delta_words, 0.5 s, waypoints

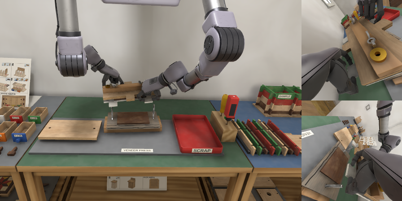R 11 455 939, -7 91 42, -100 -6 -3, 20, tips 14 23 109, 23 71 111, 5 45 63, -12 43 55, -28 40 51. L -184 458 1068, -1 100 8, -95 1 -31, 20, tips 15 -23 109, 23 -70 110, 5 -45 63, -12 -43 56, -28 -41 51. Base. Camera 1467, 2 44 90, 100 -5 0

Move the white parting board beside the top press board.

R up 1 away 1 tipaway 0 close 15t504516494i499482490m500500500r500500500l500500500 L up 1 away 1 tipaway 0 close 15t503482493i499515494m500500500r500500500l500500500 B595504539
